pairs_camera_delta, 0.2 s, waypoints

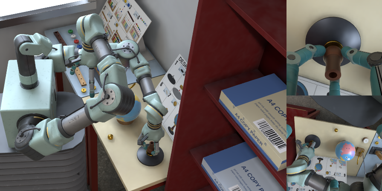R -193 -63 1618, -7 71 70, -10 -71 70, 142, tips 0 -82 147, 71 41 147, -71 41 147. L 34 225 1878, -7 71 70, -99 -14 4, 30, tips 0 22 147, 22 -12 147, -20 -10 147. Base. Camera 1533, 7 -71 -70

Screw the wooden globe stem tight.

R: position x=+0 y=+0 z=+0 | L: position x=+1 y=+0 z=+1 rotation rx=+0.1 ry=+0.2 rz=+0.1 grip=+5 thumb thumb_x=+0 thumb_y=+2 thumb_z=+0 index index_x=+2 index_y=-2 index_z=+0 middle middle_x=-3 middle_y=-2 middle_z=+0 | base forward=+0 left=+0 turn_left=+0.0
